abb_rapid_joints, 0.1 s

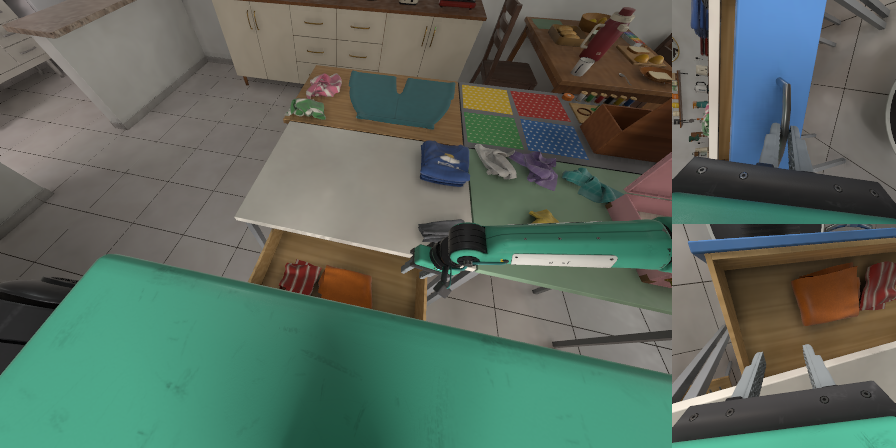R joints 86 48 -125 127 -116 48 86, 388 -160 876, 0 25 -97, -1 97 25, 49. L joints 9 30 -109 106 -63 -90 18, 199 64 719, 87 -14 -46, -46 5 -89, 12. Torso joints 725. Base. Head 12 58. Camera 121 15 1502, 52 11 -85, 21 -98 0
T_ROB_R: MoveAbsJ [86.4,48.0,-124.9,127.4,-116.5,48.0,86.0], vmax, fine, tool0;
T_ROB_R: g_MoveTo 48.8;
T_ROB_L: MoveAbsJ [8.7,29.5,-109.2,105.5,-62.6,-89.6,18.1], vmax, fine, tool0;
T_ROB_L: g_MoveTo 11.5;
Set_torso [725.4];
Set_base [0.0,0.0,0.0];
Set_head [11.9,58.0];

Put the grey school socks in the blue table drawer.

T_ROB_R: MoveAbsJ [90.2,49.0,-124.4,125.5,-109.8,51.0,79.7], vmax, fine, tool0;
T_ROB_R: g_MoveTo 51.8;
T_ROB_L: MoveAbsJ [8.8,29.5,-109.3,105.6,-62.3,-89.3,17.7], vmax, fine, tool0;
T_ROB_L: g_MoveTo 0.0;
Set_base [0.2,-0.1,0.0];
